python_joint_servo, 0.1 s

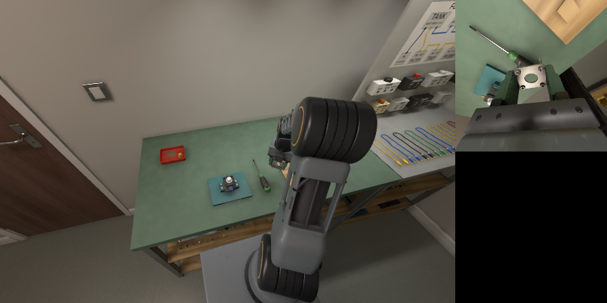R joints 27 19 115 -1 46 16, 417 -186 136, -1 -1 -100, -67 -74 1, 48. Torso joints 567. Base. Head -15 47. Camera 17 146 715, 66 -18 -73, -26 -97 0
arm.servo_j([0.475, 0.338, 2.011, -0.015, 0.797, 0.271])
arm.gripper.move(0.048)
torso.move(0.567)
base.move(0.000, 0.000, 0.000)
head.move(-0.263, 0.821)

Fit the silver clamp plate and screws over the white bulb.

arm.servo_j([0.331, 0.270, 2.088, -0.001, 0.786, 0.188])
arm.gripper.move(0.040)
